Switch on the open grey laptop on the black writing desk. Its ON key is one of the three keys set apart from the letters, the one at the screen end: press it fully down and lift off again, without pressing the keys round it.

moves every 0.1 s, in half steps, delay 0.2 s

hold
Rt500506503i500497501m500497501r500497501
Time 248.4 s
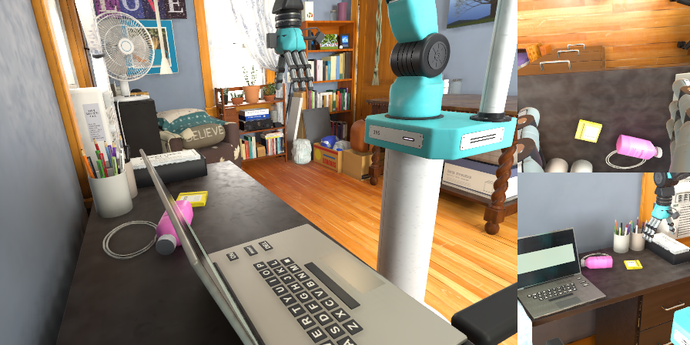C519 R516514441501600500539499408106t500436622i519562623m500562623r481562623

Rt500531509i500483506m500483506r500483506
Rt500559506i500465509m500465509r500465509
Rt500581492i500455506m500455506r500455506
Rt500574480i500459502m500459502r500459502
hold
Rt500523487i500494500m500494500r500494500
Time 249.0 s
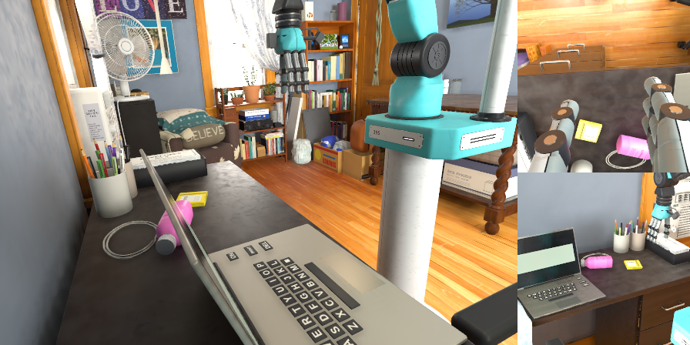C519 R516514441501600500539500408038t500481631i519534632m500534632r481534632

Rt500509495i500497499m500492499r500497499
Rt500505496i500495493m500480491r500495493
Rt500493500i500493478m500481477r500493478
Rt500487500i500499465m500485464r500499465
Rt500485500i500505468m500489466r500505468
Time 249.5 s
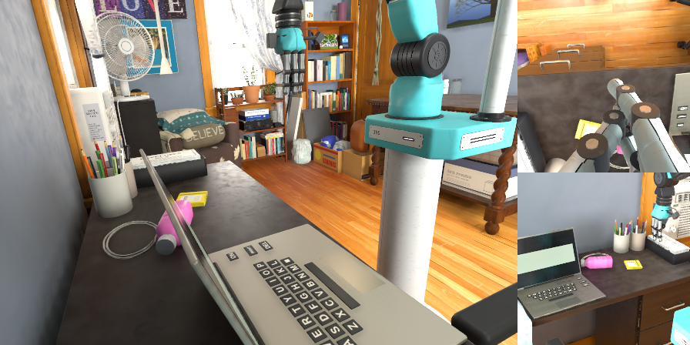C519 R516514441501600500539500408000t500515622i519509630m500523632r481509630

Rm500490474
Rt500492500i500505493r500505493
Rt500496499i500503498m500501497r500503498
Rt500500498m500500496
R496506489t500499500m500499496
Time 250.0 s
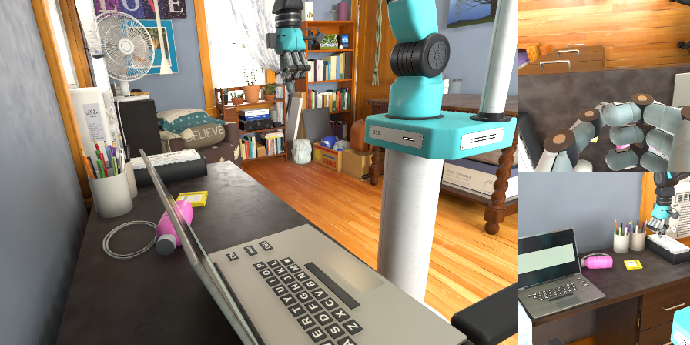C519 R516514441501600500539500408000t500501622i519508592m500511595r481508592

R491514472498500504500t500499501
R482522448498498505500m500499499
R477530430497498507500t500500501
R472540417497500507500
R469544409496500509500m500499500
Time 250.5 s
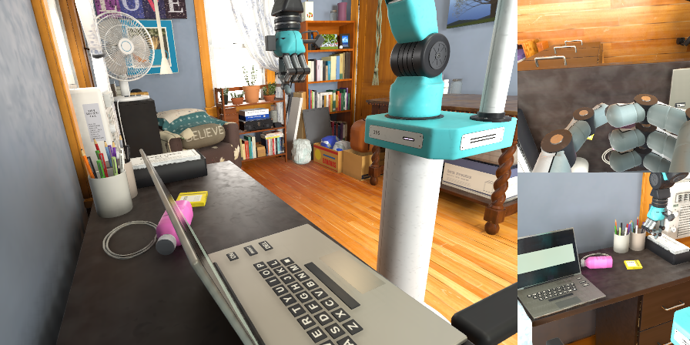C519 R514517436499600499539500408000t500499621i519509591m500510591r481509591

R467546404495498511500
R467546404495498511500
R467548404495498511500
R468550406493498510500
R466552406493498510500
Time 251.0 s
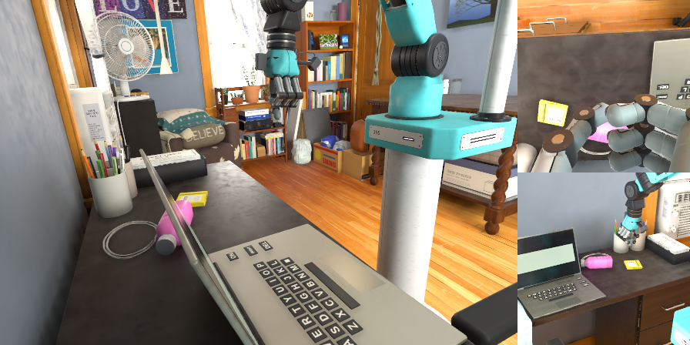C519 R505528412491600496540500408000t500500622i519509591m500509591r481509591

R465552407496498509500
R465554407495498511500
R465556412495498511500
R466560415495500511500
R465564416495500511500
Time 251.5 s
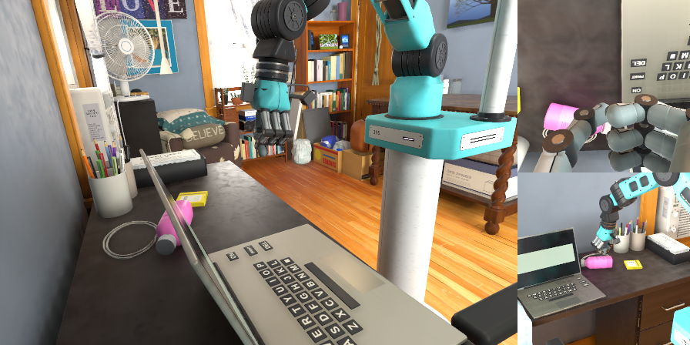C519 R496542387482598492542500409000t500500622i519509591m500509591r481509591

R469564429496498509500
R471562443496498509500
R477552459495498506500
R483542475496500505500
R490528489498500504500
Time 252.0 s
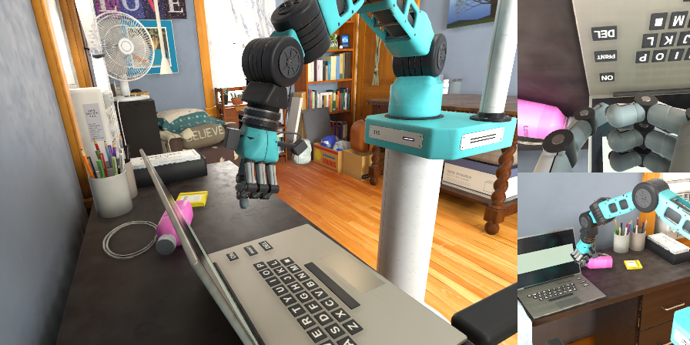C519 R487559367474596488543500410000t500500622i519509591m500509591r481509591

hold
hold
hold
R500502500
R493512501
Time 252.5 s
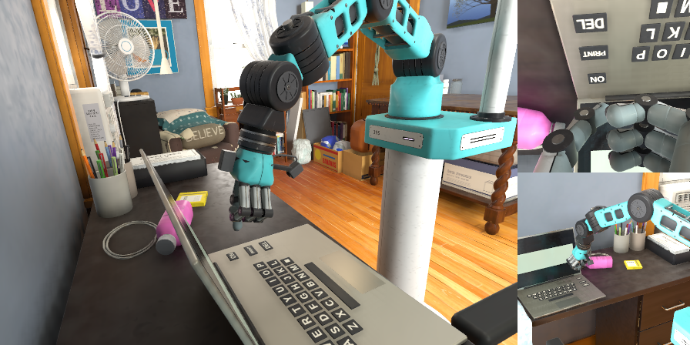C519 R484565364472595487543500410000t500500622i519509591m500509591r481509591

R486524502
R481536503
R481542503
R486542502
R491536500
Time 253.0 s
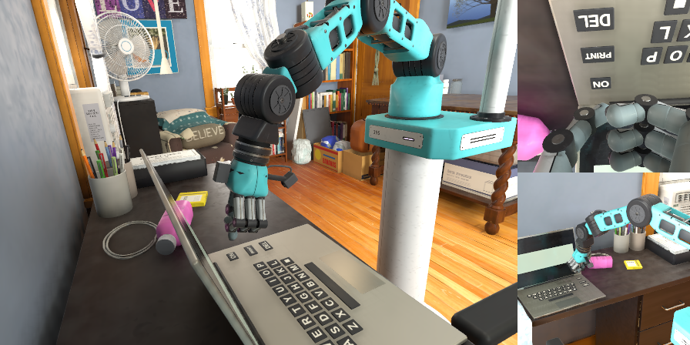C519 R481571364472595487543500410000t500500622i519509591m500509591r481509591

R498526499
R500516500
R500512500
R500512500
Rt500500501
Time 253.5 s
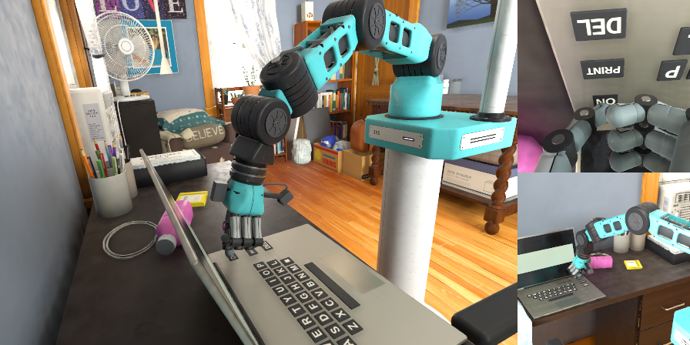C519 R480578364472595487543500410000t500500622i519509591m500509591r481509591

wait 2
R504498500
R506486501t500498502
R510466502t500498502
R515448507t500499501
R526432512t500500499
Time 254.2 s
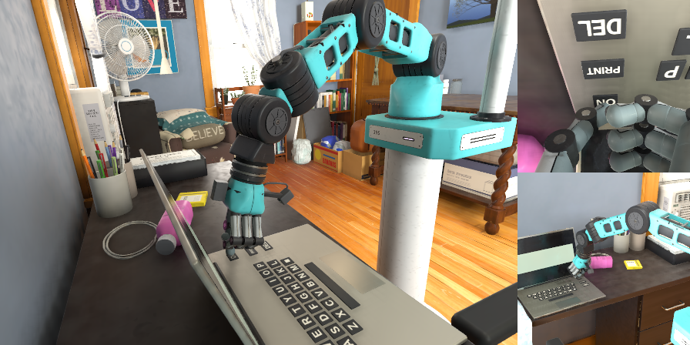C519 R480577364472595487543500410000t500501622i519509591m500509591r481509591

R536428518
R543426522
R545430522
R548430524
R552432526
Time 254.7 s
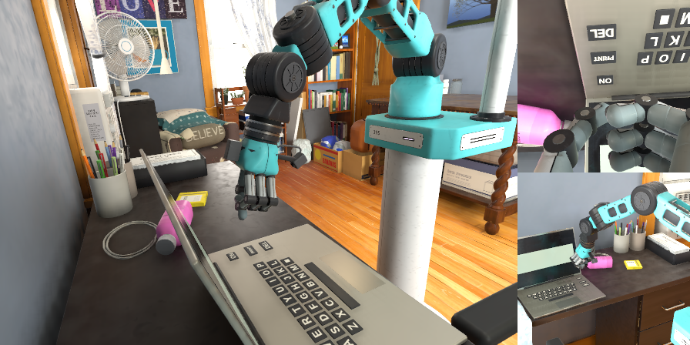C519 R488560368472595487543500410000t500500622i519509591m500509591r481509591

R554436527
R554438527
R547446523
R542454519
R533468515
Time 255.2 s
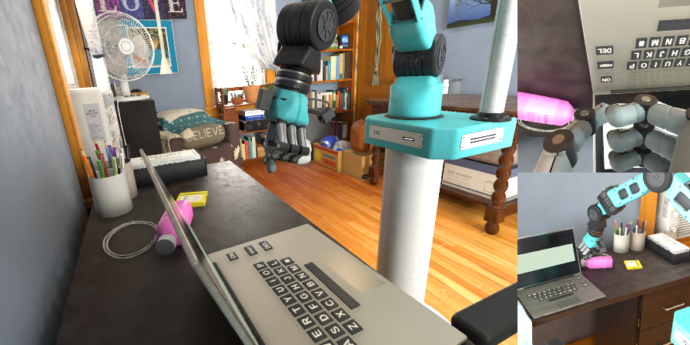C519 R501542375472595487543500410000t500500621i519509591m500509591r481509591

R524476511
R510488507
hold
hold
hold
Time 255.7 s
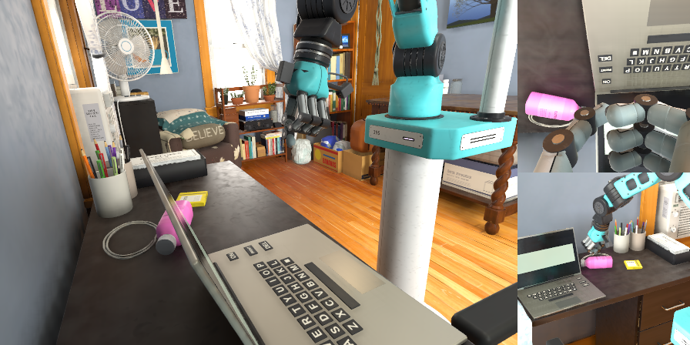C519 R509534378472595487543500410000t500500621i519509591m500509591r481509591

R500500500t500497502i500501503m500501503r500501503
Rt500482506i500508518m500508518r500508518
Rt500459506i500528531m500528531r500528531
Rt500447501i500542528m500542528r500542528
Rt500452496i500544514m500544514r500544514
Rt500466493m500529502
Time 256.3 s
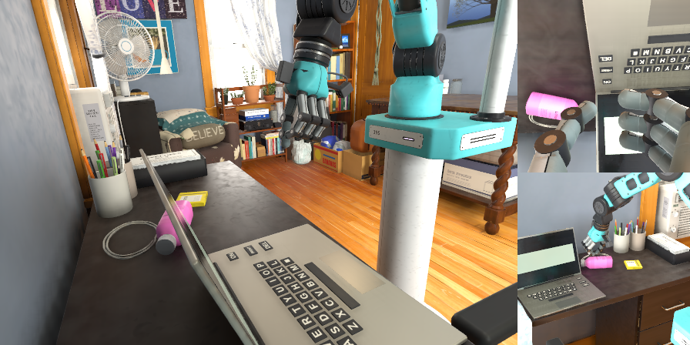C519 R509534378472595487543500410032t500478628i519525617m500525616r481525617

Ri500514498r500514498
Rm500505499
hold
hold
hold
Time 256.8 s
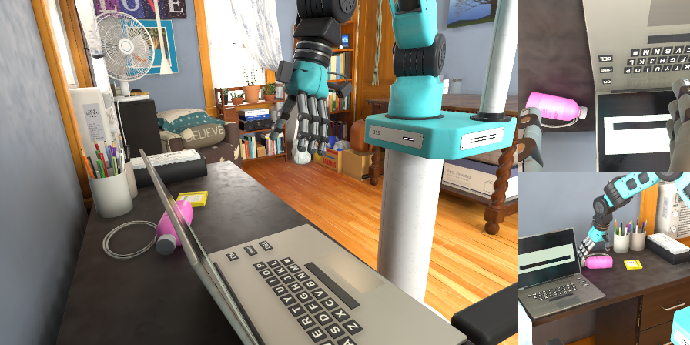C519 R509534378472595487543500410106t500437622i519562623m500562623r481562623

hold
hold
hold
hold
hold
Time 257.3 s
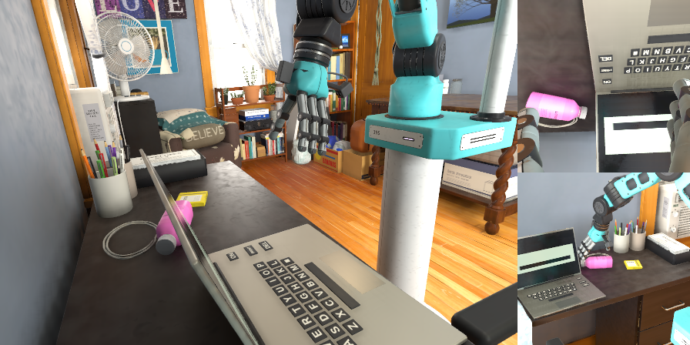C519 R509534378472595487543500410106t500436622i519563623m500563623r481563623

hold
hold
hold
hold
hold
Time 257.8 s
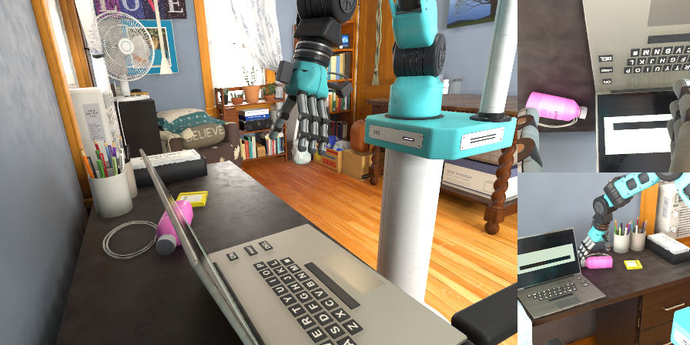C519 R509534378472595487543500410106t500436622i519563623m500563623r481563623

done
